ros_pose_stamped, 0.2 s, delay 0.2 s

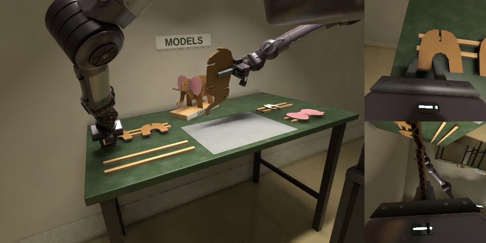R 492 -32 248, -4 99 -14, -95 -9 -30, 6. L 598 440 20, 64 2 -76, 2 -100 -1, 38. Base. Camera -210 461 363, 86 -38 -35, -43 -90 -7
right_pose: {position: {x: 0.4922, y: -0.0319, z: 0.2482}, orientation: {x: -0.619, y: 0.434, z: 0.399, w: 0.518}}
right_gripper: {position: 0.0057}
left_pose: {position: {x: 0.5979, y: 0.4396, z: 0.0199}, orientation: {x: -0.939, y: -0.008, z: -0.343, w: 0.006}}
left_gripper: {position: 0.0378}
base: {forward: 0.0000, left: 0.0000, turn_left: 0.000}

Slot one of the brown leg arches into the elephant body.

right_pose: {position: {x: 0.4923, y: -0.0318, z: 0.2482}, orientation: {x: -0.619, y: 0.434, z: 0.399, w: 0.518}}
right_gripper: {position: 0.0000}
left_pose: {position: {x: 0.5978, y: 0.4397, z: 0.0235}, orientation: {x: -0.939, y: -0.008, z: -0.343, w: 0.007}}
left_gripper: {position: 0.0208}
